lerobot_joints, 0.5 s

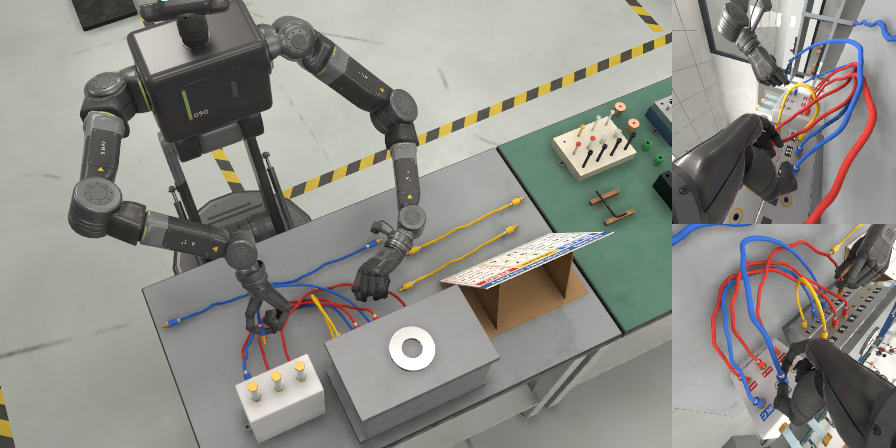R joints 103 21 -117 89 62 -51 -21, 603 -101 172, 64 -51 -57, 18 82 -54, 3, tips 17 34 106, 22 58 108, 7 45 62, -10 43 56, -22 42 50. L joints 38 41 -46 74 -38 34 52, 597 169 90, 71 -40 -58, -1 82 -57, 13, tips 17 -28 107, 17 -67 108, 6 -43 74, -10 -40 66, -21 -39 60. Torso joints 339. Base. Camera 1213 -183 1745, -45 19 -87, 41 91 -1
{"right_j1.pos": 103.3, "right_j2.pos": 21.3, "right_j3.pos": -117.4, "right_j4.pos": 89.0, "right_j5.pos": 61.8, "right_j6.pos": -50.9, "right_j7.pos": -21.3, "right_grip.pos": 3, "right_thumb_x.pos": 16.8, "right_thumb_y.pos": 33.8, "right_thumb_z.pos": 105.9, "right_index_x.pos": 22.5, "right_index_y.pos": 58.2, "right_index_z.pos": 108.5, "right_middle_x.pos": 6.7, "right_middle_y.pos": 45.2, "right_middle_z.pos": 62.1, "right_ring_x.pos": -10.0, "right_ring_y.pos": 42.7, "right_ring_z.pos": 55.6, "right_little_x.pos": -22.0, "right_little_y.pos": 42.2, "right_little_z.pos": 50.4, "left_j1.pos": 37.9, "left_j2.pos": 40.6, "left_j3.pos": -46.0, "left_j4.pos": 73.9, "left_j5.pos": -38.3, "left_j6.pos": 34.1, "left_j7.pos": 51.6, "left_grip.pos": 13, "left_thumb_x.pos": 17.2, "left_thumb_y.pos": -27.8, "left_thumb_z.pos": 106.6, "left_index_x.pos": 17.1, "left_index_y.pos": -67.1, "left_index_z.pos": 108.2, "left_middle_x.pos": 5.8, "left_middle_y.pos": -43.4, "left_middle_z.pos": 74.4, "left_ring_x.pos": -9.9, "left_ring_y.pos": -40.1, "left_ring_z.pos": 65.9, "left_little_x.pos": -21.2, "left_little_y.pos": -38.9, "left_little_z.pos": 59.7, "t1.pos": 339.4, "forward.pos": 0.0, "left.pos": 0.0, "turn_left.pos": 0.0}

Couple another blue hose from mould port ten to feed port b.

{"right_j1.pos": 98.0, "right_j2.pos": 25.2, "right_j3.pos": -117.5, "right_j4.pos": 82.3, "right_j5.pos": 69.9, "right_j6.pos": -36.8, "right_j7.pos": -43.5, "right_grip.pos": 0, "right_thumb_x.pos": 19.8, "right_thumb_y.pos": 39.9, "right_thumb_z.pos": 102.9, "right_index_x.pos": 20.5, "right_index_y.pos": 50.1, "right_index_z.pos": 102.4, "right_middle_x.pos": 6.8, "right_middle_y.pos": 44.4, "right_middle_z.pos": 62.6, "right_ring_x.pos": -10.0, "right_ring_y.pos": 43.7, "right_ring_z.pos": 55.6, "right_little_x.pos": -21.6, "right_little_y.pos": 42.2, "right_little_z.pos": 50.2, "left_j1.pos": 37.8, "left_j2.pos": 40.7, "left_j3.pos": -45.9, "left_j4.pos": 74.0, "left_j5.pos": -38.3, "left_j6.pos": 34.1, "left_j7.pos": 51.6, "left_grip.pos": 13, "left_thumb_x.pos": 17.1, "left_thumb_y.pos": -28.0, "left_thumb_z.pos": 106.6, "left_index_x.pos": 17.0, "left_index_y.pos": -67.0, "left_index_z.pos": 108.2, "left_middle_x.pos": 5.7, "left_middle_y.pos": -43.5, "left_middle_z.pos": 74.6, "left_ring_x.pos": -10.0, "left_ring_y.pos": -40.5, "left_ring_z.pos": 65.6, "left_little_x.pos": -21.0, "left_little_y.pos": -39.0, "left_little_z.pos": 59.7, "t1.pos": 339.4, "forward.pos": 0.1, "left.pos": 0.0, "turn_left.pos": 0.0}
